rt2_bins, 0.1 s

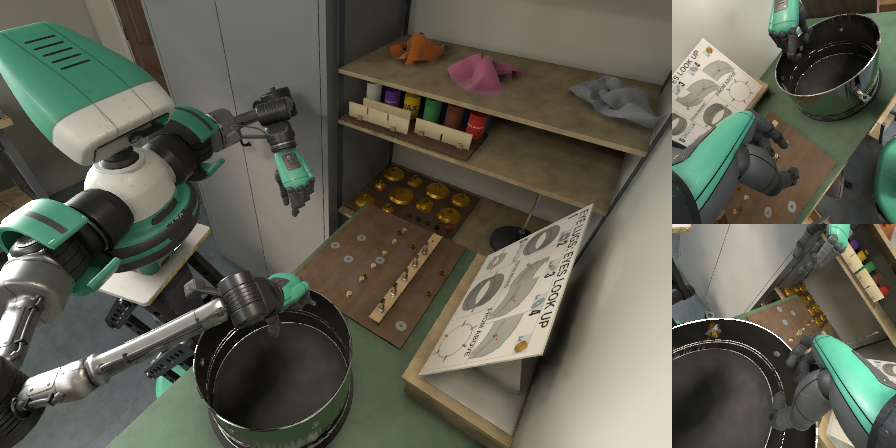R 437 -133 212, 8 2 -100, -5 100 1, 24, tips 17 19 107, 17 74 108, 6 44 75, -10 40 66, -21 39 59. L 341 126 258, -6 1 -100, -75 66 5, 17, tips 15 -24 124, 15 -69 125, 6 -44 74, -10 -40 66, -21 -39 59. Base. Camera 660 -491 833, -23 70 -68, 95 31 0

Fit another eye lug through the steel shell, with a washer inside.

0 130 148 128 128 129 117 189 128 128 128 128 128 128 128 128 128 128 128 128 128 128 128 126 146 133 125 134 139 211 128 128 128 128 128 128 128 128 128 128 128 128 128 128 128 128 128 128
